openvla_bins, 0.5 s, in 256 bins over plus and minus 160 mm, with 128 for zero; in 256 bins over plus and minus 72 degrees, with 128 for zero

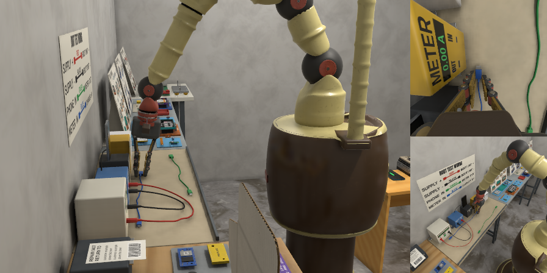R -215 113 1489, -14 96 25, 98 10 18, 15. Base. Camera 538, -1 -96 -27

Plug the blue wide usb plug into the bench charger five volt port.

135 69 162 132 108 107 0 128 128 128
